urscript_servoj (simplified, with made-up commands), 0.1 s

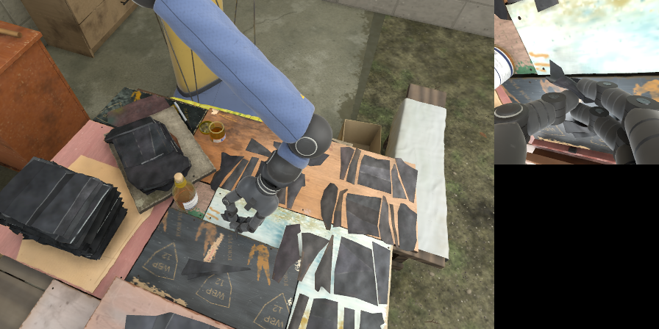R joints 90 27 -129 53 -79 6 101, 898 -526 795, -18 -40 -90, 93 22 -28, 0, tips 0 -9 175, 15 9 179, -15 3 176. Torso joints 734. Camera 1188 -718 1651, -41 32 -85, 62 78 0
servoj([1.5762, 0.4702, -2.2474, 0.9314, -1.3788, 0.1091, 1.7694])
rq_move(255)
set_thumb([0.000, -0.009, 0.175])
set_index([0.015, 0.009, 0.179])
set_middle([-0.015, 0.003, 0.176])
set_torso([0.734])

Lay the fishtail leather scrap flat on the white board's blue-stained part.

servoj([1.5538, 0.4379, -2.2398, 0.9014, -1.3775, 0.1096, 1.7774])
set_thumb([0.000, -0.003, 0.172])
set_index([0.015, 0.000, 0.174])
set_middle([-0.015, 0.001, 0.174])
